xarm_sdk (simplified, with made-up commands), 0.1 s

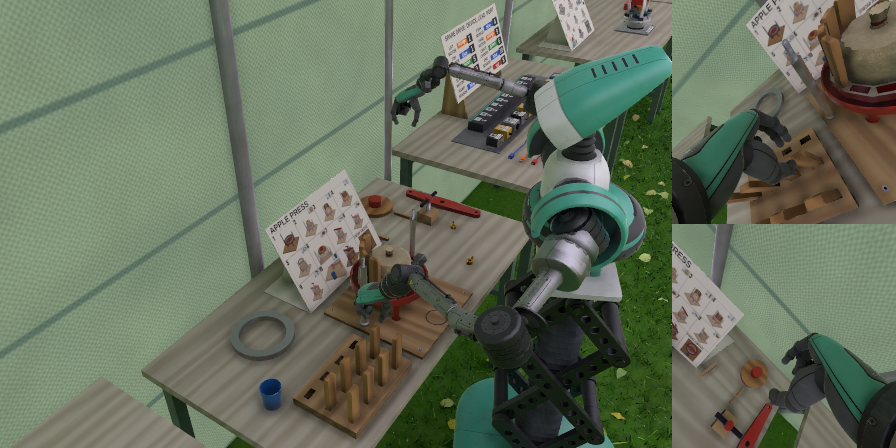R 491 -535 393, 0 0 -100, 99 -14 0, 27, tips 16 18 124, 15 77 125, 6 43 74, -10 40 66, -21 39 59. L 474 168 161, -1 0 -100, -93 38 1, 28, tips 15 -26 125, 24 -69 125, 6 -68 126, -10 -41 66, -21 -39 60. Base. Camera 257 1374 1309, 21 -80 -57, -97 -22 -4
right.set_servo_cartesian([490.5, -534.6, 392.6, 180.0, -0.2, 81.7])
right.set_gripper_position(243)
right.move_thumb(15.5, 17.6, 124.1)
right.move_index(15.5, 76.8, 125.0)
right.move_middle(5.9, 43.3, 74.3)
right.move_ring(-9.9, 40.2, 65.9)
right.move_little(-21.2, 38.8, 59.2)
left.set_servo_cartesian([474.2, 168.1, 161.4, 179.7, 0.0, -112.1])
left.set_gripper_position(246)
left.move_thumb(14.7, -25.6, 124.6)
left.move_index(23.9, -68.5, 125.4)
left.move_middle(6.0, -68.3, 125.7)
left.move_ring(-10.1, -40.6, 66.3)
left.move_little(-21.1, -38.9, 59.5)
base.move(0.0, 0.0, 0.0)

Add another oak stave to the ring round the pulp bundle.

right.set_servo_cartesian([490.7, -534.7, 392.6, 180.0, -0.2, 81.7])
right.set_gripper_position(241)
right.move_thumb(15.6, 17.7, 124.1)
right.move_index(15.4, 76.6, 125.0)
right.move_middle(5.9, 43.4, 74.5)
right.move_ring(-9.9, 40.1, 65.7)
right.move_little(-21.3, 39.0, 58.8)
left.set_servo_cartesian([473.4, 170.0, 120.0, 179.8, 0.0, -112.0])
left.move_thumb(14.6, -25.2, 124.6)
left.move_ring(-10.1, -40.7, 66.2)
left.move_little(-20.8, -38.8, 59.6)
base.move(0.2, 0.1, 0.0)
